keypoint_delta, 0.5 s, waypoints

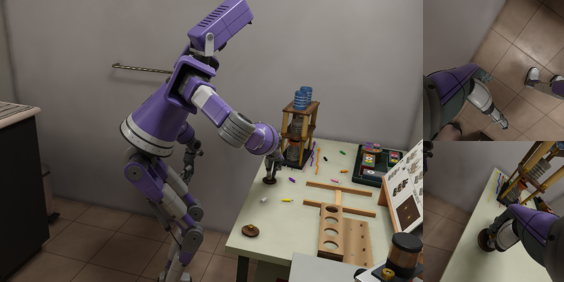R 282 722 1464, 0 100 0, 44 0 90, 7, tips 14 32 124, 25 55 126, 6 54 125, -10 40 61. L -120 1027 1970, -51 59 -62, -28 -80 -53, 96, tips 15 12 123, 21 -106 124, 4 -106 125, -13 -107 122. Base. Camera 1512, 2 37 93, 100 -5 0

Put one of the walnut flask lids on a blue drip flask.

R500478500503499506497499493t503516494i497489496m500493496r500501496 B500500500
